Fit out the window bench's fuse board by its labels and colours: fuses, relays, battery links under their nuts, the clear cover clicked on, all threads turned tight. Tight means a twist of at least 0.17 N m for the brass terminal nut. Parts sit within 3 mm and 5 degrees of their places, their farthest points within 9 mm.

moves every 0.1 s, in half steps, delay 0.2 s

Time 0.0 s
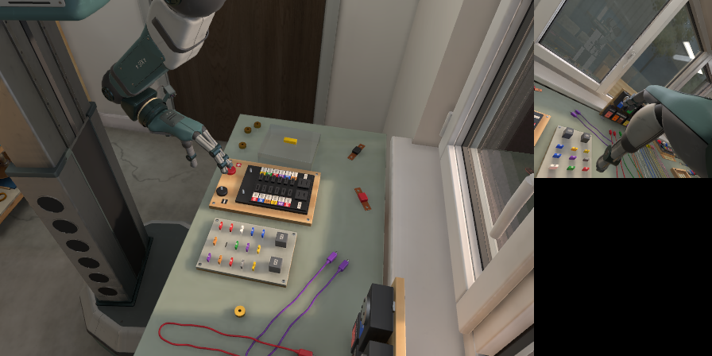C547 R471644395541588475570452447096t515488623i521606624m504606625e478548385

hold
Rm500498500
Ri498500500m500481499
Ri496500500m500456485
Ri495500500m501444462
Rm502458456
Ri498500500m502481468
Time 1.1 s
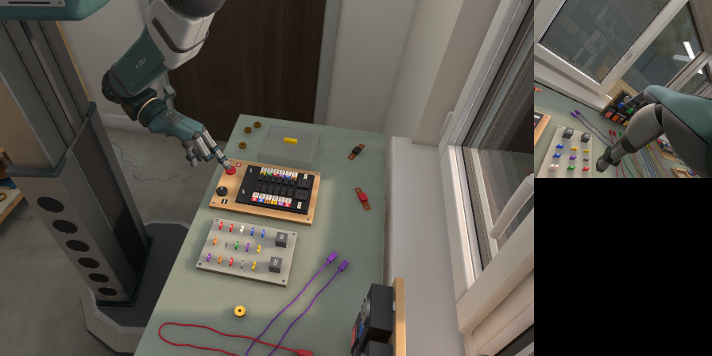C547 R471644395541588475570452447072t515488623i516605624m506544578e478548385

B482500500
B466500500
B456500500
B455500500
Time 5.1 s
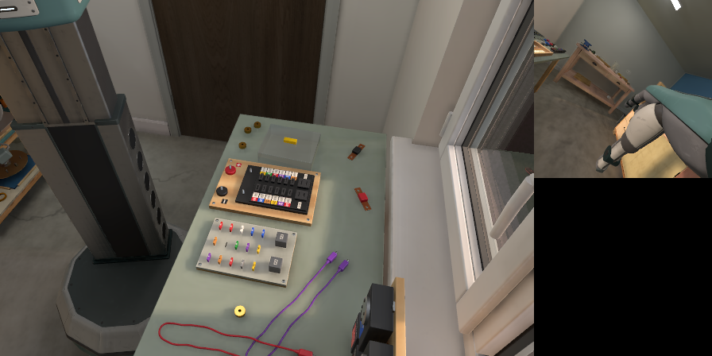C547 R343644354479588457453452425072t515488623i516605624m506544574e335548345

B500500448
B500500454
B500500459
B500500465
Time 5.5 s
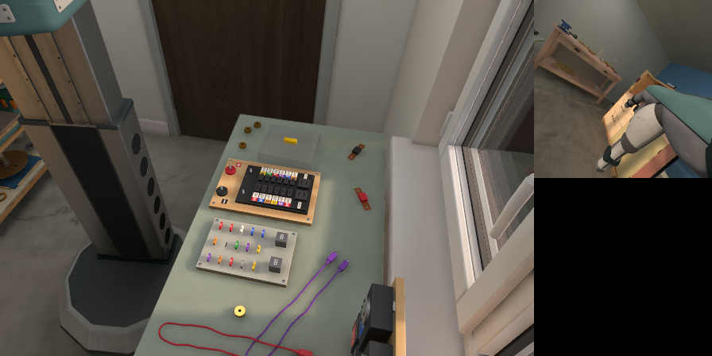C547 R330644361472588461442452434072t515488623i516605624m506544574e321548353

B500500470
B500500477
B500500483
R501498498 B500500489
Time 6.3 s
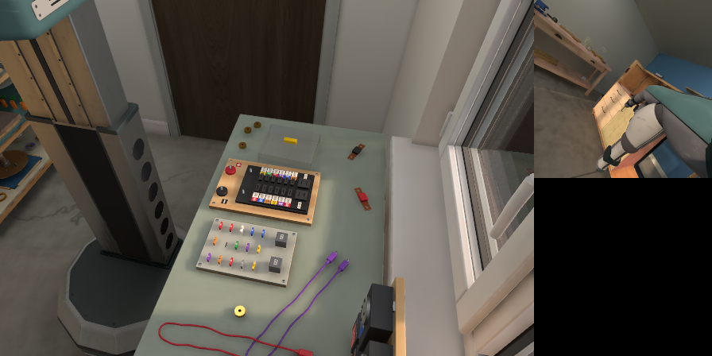C547 R321644366468588465434452442072t515488623i516605624m506544574e310548361

R507498490500494500500t500504501i499496501
R518494475501488498500t500512501i499489501
R533490455503478497500t500512501i500489501
R545486437503470497500t500513500i500487500
R554484426506466496500t500512500i500487500
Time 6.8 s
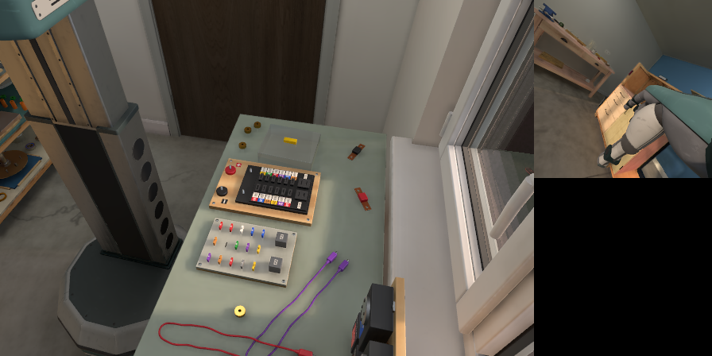C547 R324643363470588464437453438060t515495624i515597625m506544574e312546359

R560482417506464496500t500513500i500487500
R565480411506462496500t500514500i500487500
R570478406508462497500t500512500i500488500
R576478402508464497500t500510500i500488500
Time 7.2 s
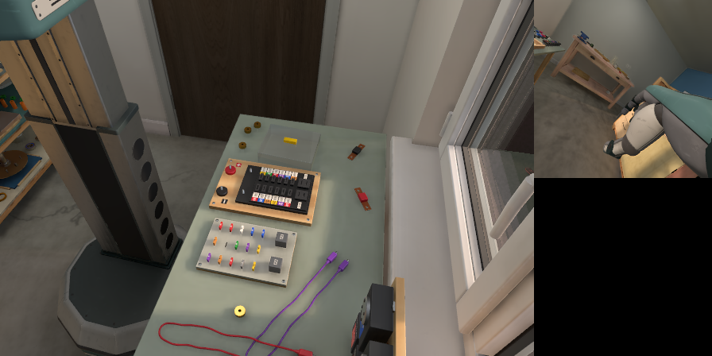C547 R336640346482590461454458422037t515510624i515582625m506544574e327536345

R580476402508466497500t500509500i500488500
R590476410508466497500t500509500i500489500
R600474422510466498500t500510500i500495500
R609474436509466500500t500503500
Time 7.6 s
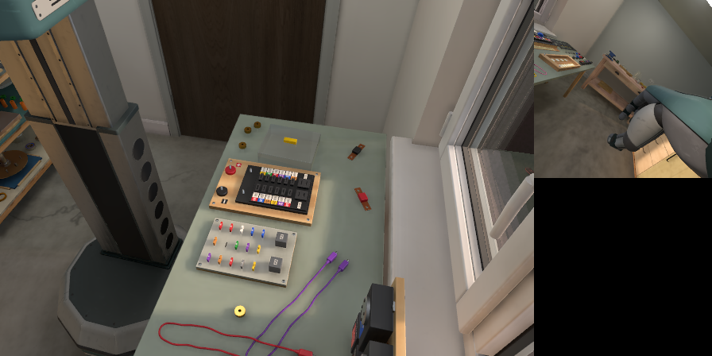C547 R352635326494593464476463410017t515523624i515567625m506544574e348518336

R617472453509466500500t501512497i502486496m500500499
R623472473509466500500t500503500i500498500m500500501
R627472490509466500500t501512497i502489497m500500499
R629474504509466500500t499498501i499506502m500500501
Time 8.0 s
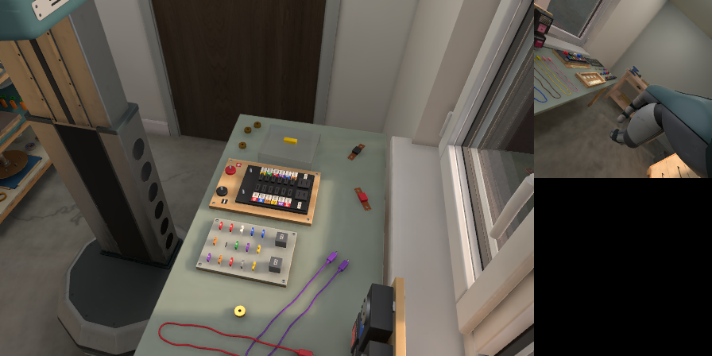C547 R376630313502595470499470405002t516533623i516557624m506544574e369504336

R628476512508466501500
R628476517508466501500
R629476519508466501500
R628476528510468502500
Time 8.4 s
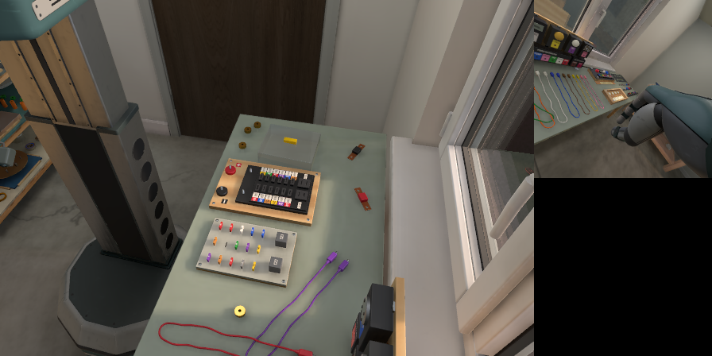C547 R402624314508597478524476406003t515534624i516560625m506544575e388493342

R624476537509468504500
R620476550507468503500
R613476565507468503500
R602478582507468505500
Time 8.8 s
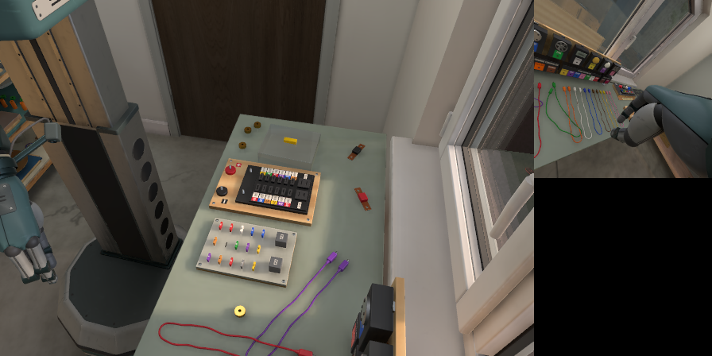C547 R429619321509599486547483413005t515533624i516561626m506544575e404485352

R589480596507466505500
R575482607507468505500
R564484613507468505500
R557486619505466504500
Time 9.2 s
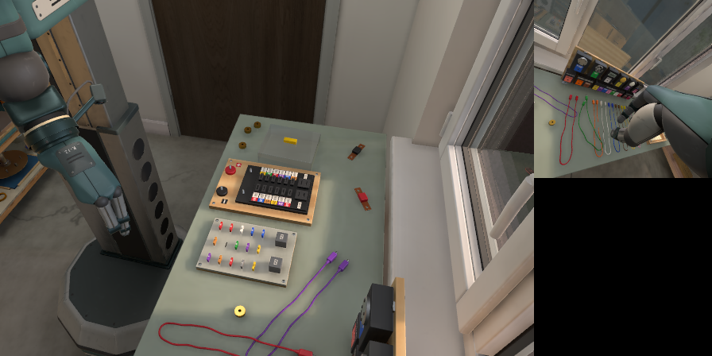C547 R449615338508599493567489426005t515533624i516561626m506544575e416478365

R553486624504466506500
R550486625504466506500
R549486622504466506500
R546488614504468506500
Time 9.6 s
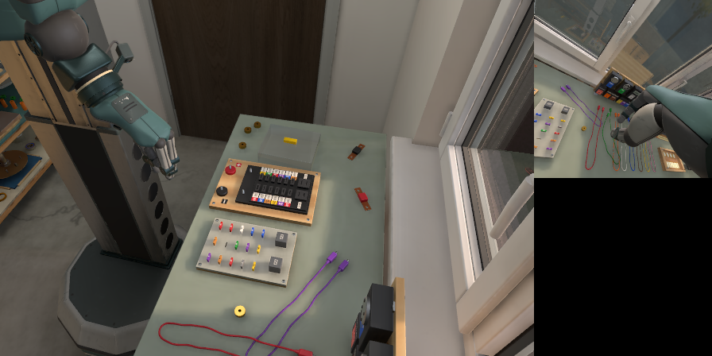C547 R461612363504600497583495445005t515533624i516561626m506544575e424473380

R543490602502470505500
R531492575501478503500
R519494547502488501500
R509498524
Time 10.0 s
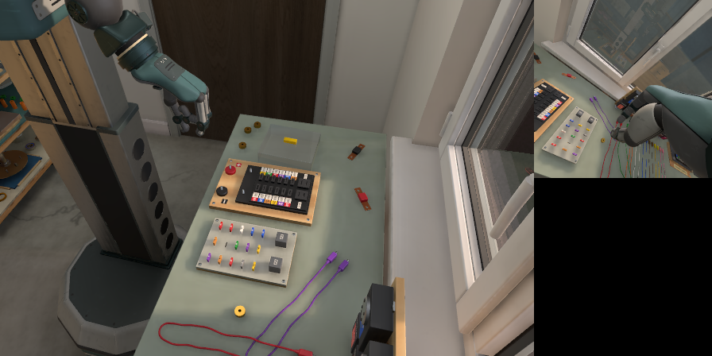C547 R470609385500600499594500466005t515533624i516561626m506544575e429470395

hold
R501500503500500500500
hold
R499500502
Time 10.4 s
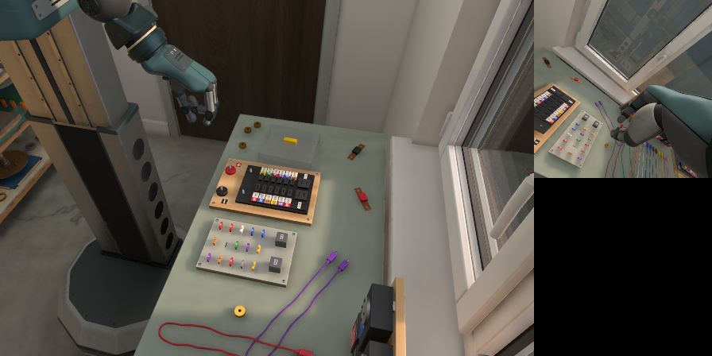C547 R471609389500600500595500469005t515533624i516561626m506544575e430469399

R499504502
R500512500e500512500
R500520500e497520501
R500528500e497528501
R500534500e500534500
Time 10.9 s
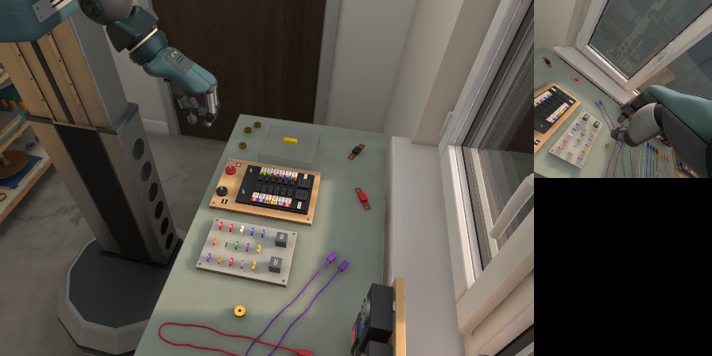C547 R471611389500600500595500469005t515533624i516561626m506544575e430470399

R500542500e503542499
R500548500e505548498
R500550500e505548498
R497548501e503546499
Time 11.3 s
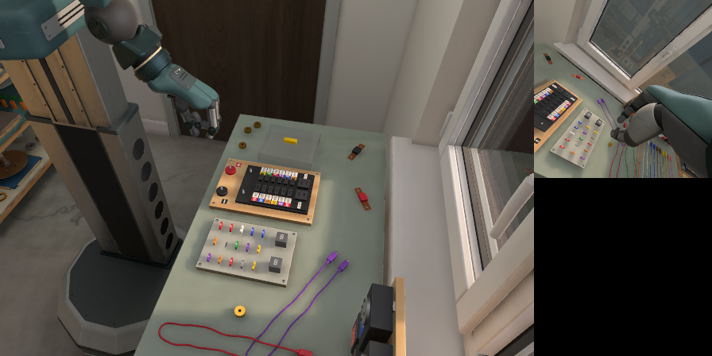C547 R471619389500600500595500469005t515533624i516561626m506544575e430478399

R497546501e503546499
R500540500e500540500
R500538500e500538500
R500538500e497538501
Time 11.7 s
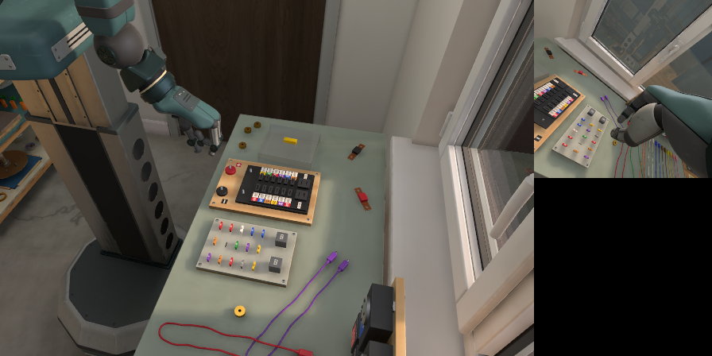C547 R471629389500600500595500469005t515533624i516561626m506544575e431488398

R500540500e497542501
R500542500e500542500
R498542499e500542500
R500544500e500544500
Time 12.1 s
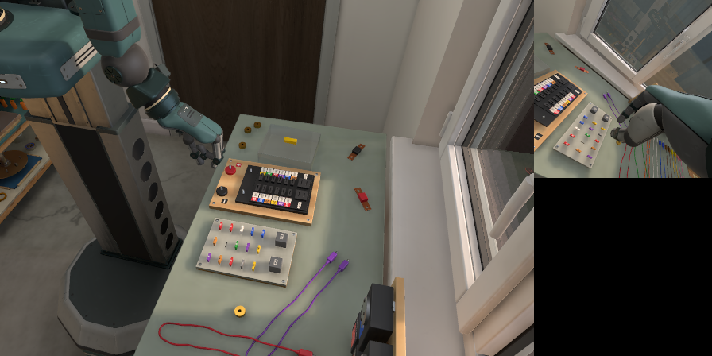C547 R471638389500600500595500469005t515533624i516561626m506544575e431497399

R500544500e500544500
R499542502e500542500
R500540500e499540502
R500542500e500542500
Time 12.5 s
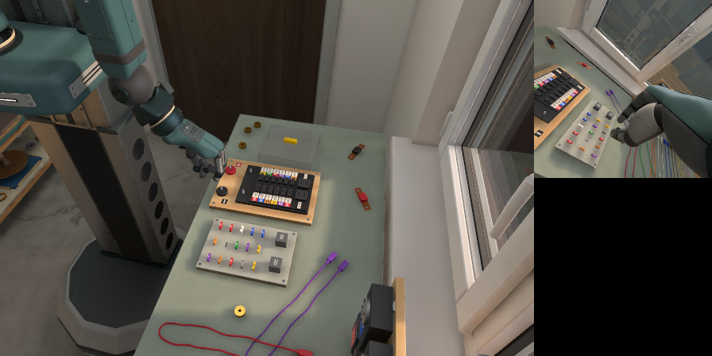C547 R471647389500600500595500469005t515533624i516561626m506544575e431506398

R500540500e498540499
R500540500e500540500
R499540502e500540500
R497540501e500540500
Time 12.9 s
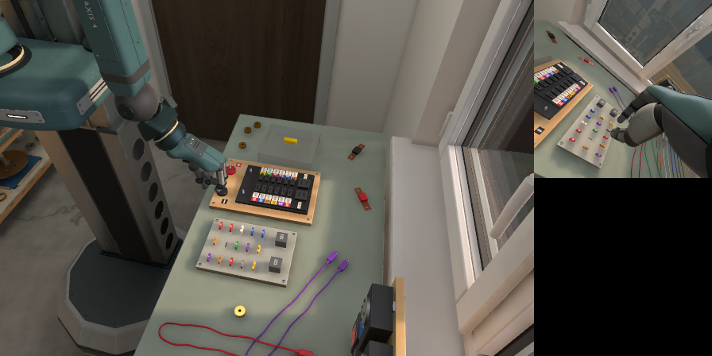C547 R471656389500600500595500469005t515533624i516561626m506544575e431515398

R500540500e500540500
R500540500e500540500
R500540500e500540500
R500538500e497538501
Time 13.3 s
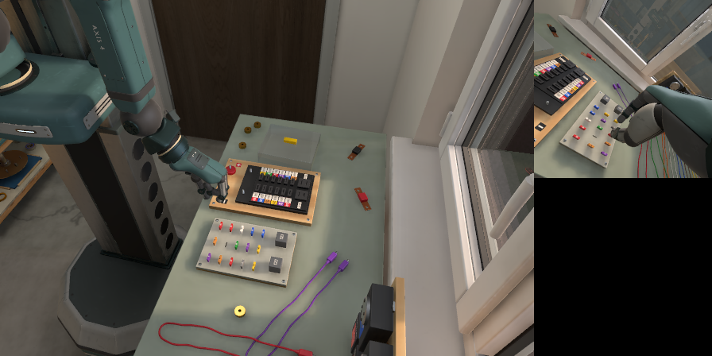C547 R471666389500600500595500469005t515533624i516561626m506544575e431526399

R500540500e497540501
R498544499e500544500
R500544500e500544500
R500540500e497540501
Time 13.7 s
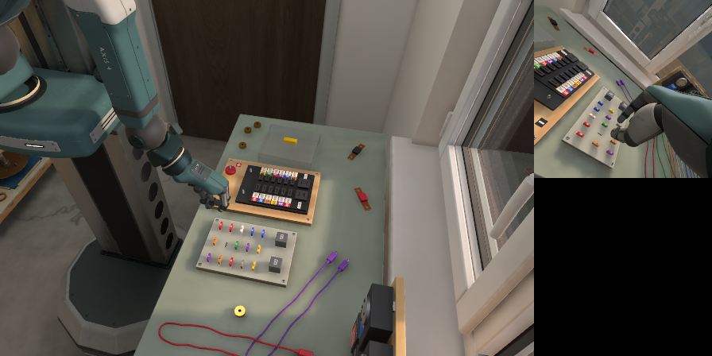C547 R471674389500600500595500469005t515533624i516561626m506544575e431533399

R499534502e495536502
R497526501e492528503
R500518500e495520502
R500510500e500512500
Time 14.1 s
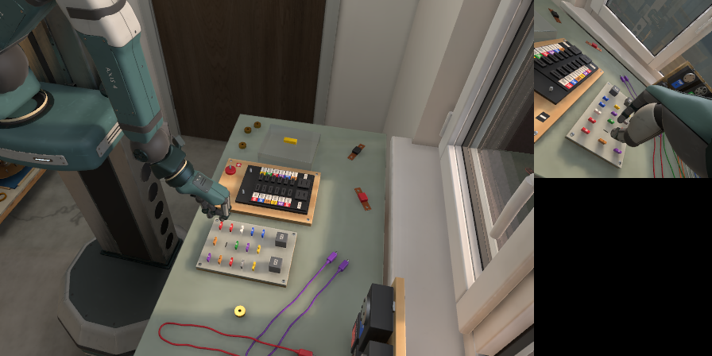C547 R471682389500600500595500469005t515533624i516561626m506544575e430541399

hold
R500502500
hold
hold
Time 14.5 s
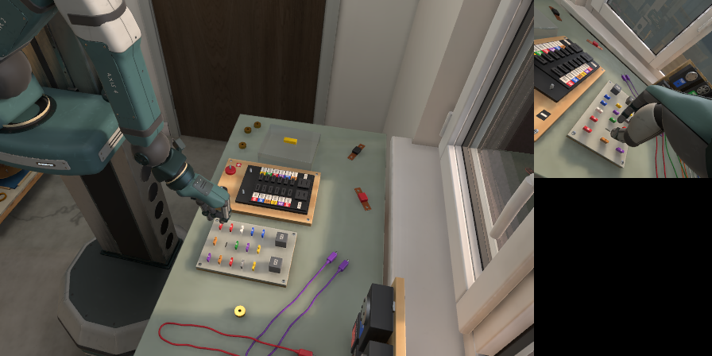C547 R471684389500600500595500469005t515533624i516561626m506544575e429544399

R497510497499500497500
R492524492498502495500
R489544486498504490500
R487556481497506488500
R489558486498504490500
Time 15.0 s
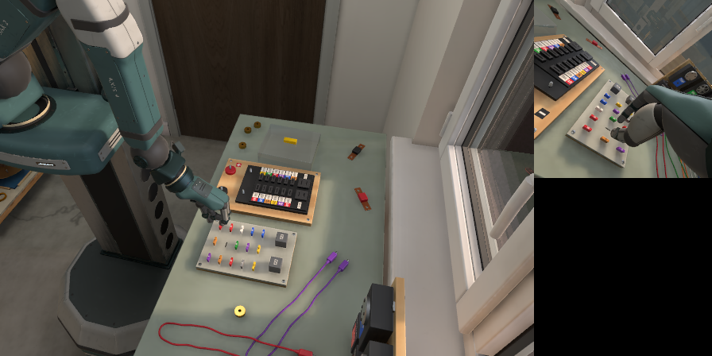C547 R471686389502600499595498468005t515533624i516561626m506544575e431546398

R494552493498502495500
R499538497
R498524499
R498512499
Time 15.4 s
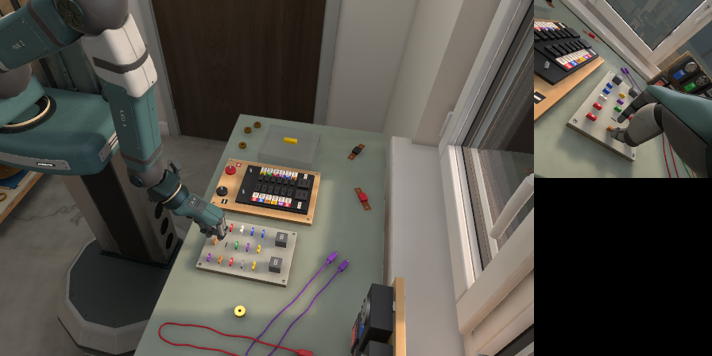C547 R469698386508600497593491466005t515532624i516561626m506544575e439559393

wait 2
R500502500
R500506500
R498508499
R498510499
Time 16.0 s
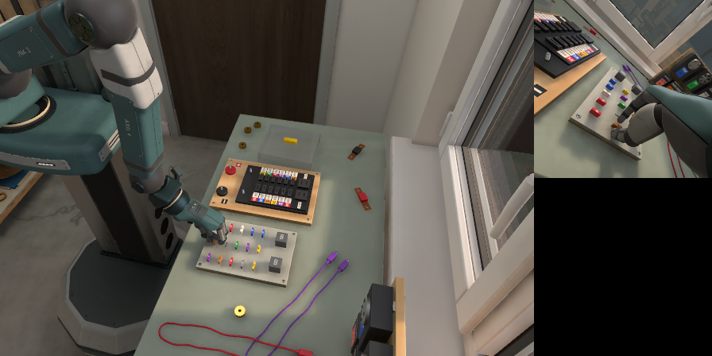C547 R469701386508600497593491466005t515532624i516561626m506544575e441563392

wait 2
Rt500498501
hold
R500508500
R500506500t501497501
R500502500t501497501
R500500500
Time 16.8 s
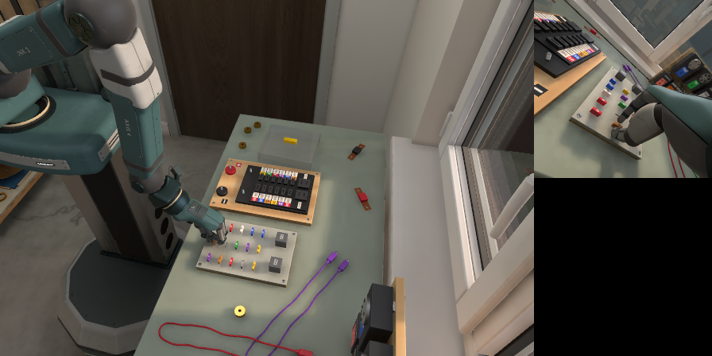C547 R469701386508600497593491465004t515534624i516561626m506544575e441563392

R502498501
hold
R500502500
Rt500501500
hold
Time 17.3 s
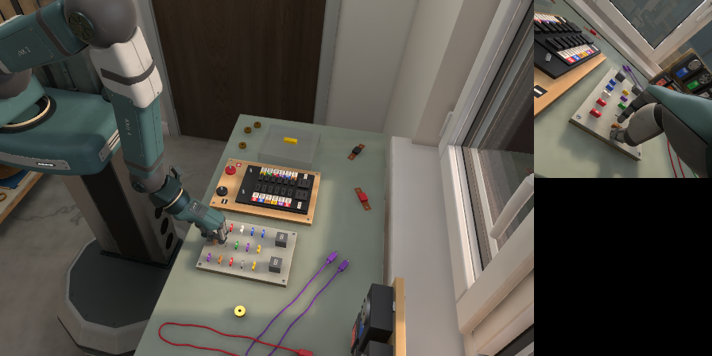C547 R469701386508600497593491466006t516531625i516561626m506544575e441563392

Rt499501500
hold
Rt499507499i500495500
R499502497
R499500497t500506500i501494500
Rt500504500i501494500
Rt500504500i501494499
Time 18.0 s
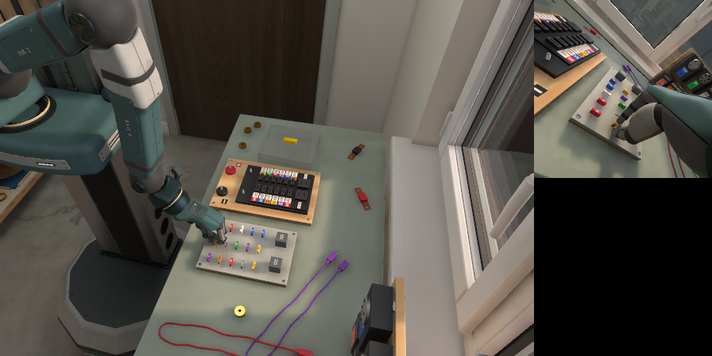C547 R469701386508600497593491466000t515537624i516557626m506544575e441563392

Rt500502499i500496498m500500499
Rt501506497i501494497m500500498
Rt502510496i502491496m500500497
Rm500500497
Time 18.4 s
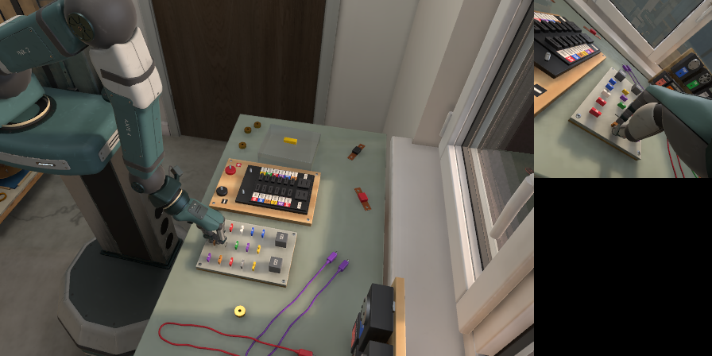C547 R469701386508600497593491466000t515538625i516554626m506544574e441563392

Rt501509497m500500497
Rm500500497
Ri501492497m500500497
R500492500
R500480500m500500497
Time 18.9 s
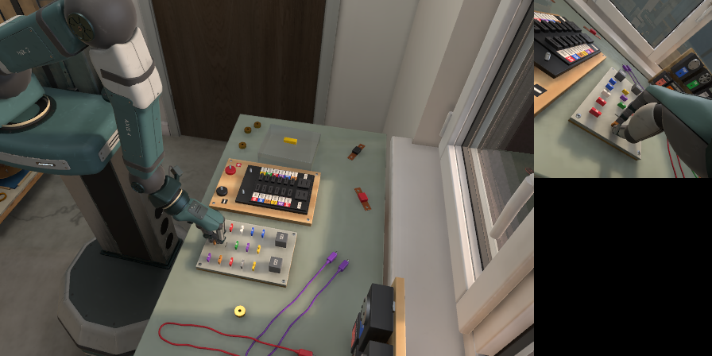C547 R469701386508600497593491465000t515539624i517554625m506544570e441563392

R506458496
R518444488500502500500m500500497
R547458468500504500500
R576482450500504500500m500500497
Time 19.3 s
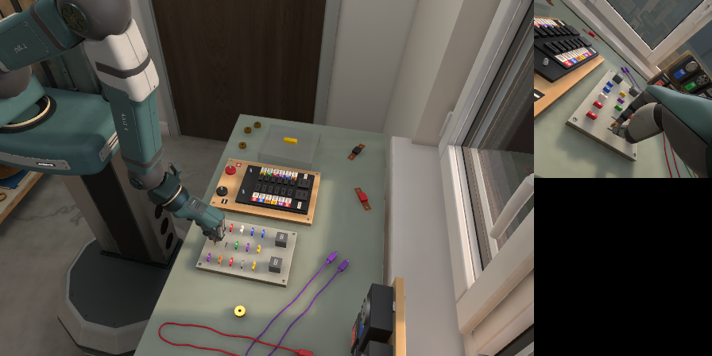C547 R470695385508600497593491465000t515539624i517554625m506544566e437555393

R591494442500504500500
R591496442500504500500
R588494443500504500500m500501499
R582494447500504500500
